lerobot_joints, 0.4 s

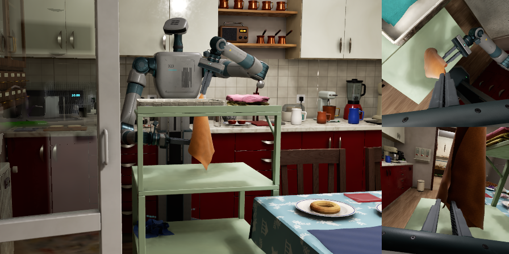R joints 14 16 -16 88 -80 72 -80, 556 -21 945, 8 99 -11, 100 -8 0, 24. L joints 85 24 -65 93 100 -101 35, 595 42 1218, -13 -27 -95, -57 -77 30, 2. Torso joints 839. Base. Camera 2793 -467 1301, -97 20 -12, 20 98 1
{"right_j1.pos": 14.2, "right_j2.pos": 16.2, "right_j3.pos": -15.6, "right_j4.pos": 88.3, "right_j5.pos": -79.9, "right_j6.pos": 71.8, "right_j7.pos": -80.0, "right_grip.pos": 19, "left_j1.pos": 85.4, "left_j2.pos": 23.7, "left_j3.pos": -64.9, "left_j4.pos": 92.6, "left_j5.pos": 99.8, "left_j6.pos": -101.2, "left_j7.pos": 35.1, "left_grip.pos": 1, "t1.pos": 839.4, "forward.pos": 0.0, "left.pos": 0.0, "turn_left.pos": 0.0}

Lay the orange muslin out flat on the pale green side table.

{"right_j1.pos": 14.2, "right_j2.pos": 15.9, "right_j3.pos": -15.6, "right_j4.pos": 87.9, "right_j5.pos": -79.6, "right_j6.pos": 71.8, "right_j7.pos": -80.0, "right_grip.pos": 13, "left_j1.pos": 85.4, "left_j2.pos": 23.7, "left_j3.pos": -64.9, "left_j4.pos": 92.6, "left_j5.pos": 99.8, "left_j6.pos": -101.2, "left_j7.pos": 35.0, "left_grip.pos": 0, "t1.pos": 839.4, "forward.pos": 0.0, "left.pos": 0.1, "turn_left.pos": 0.0}
